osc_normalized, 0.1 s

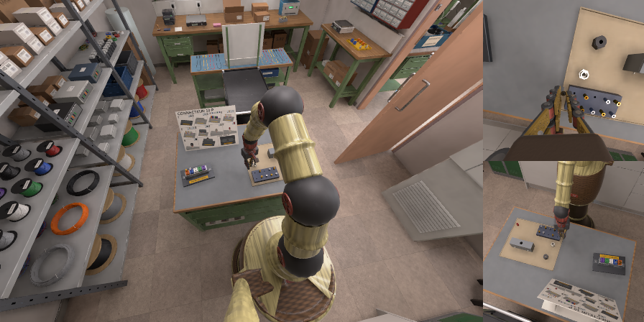R 563 10 121, -1 -1 -100, 26 -97 1, 10. Base. Camera 48 177 1028, 52 -12 -85, -22 -98 0

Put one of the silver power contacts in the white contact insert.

[0.033, 0.175, 0.011, 0.000, 0.000, 0.000, 0.92, 0.000, 0.000, 0.000]
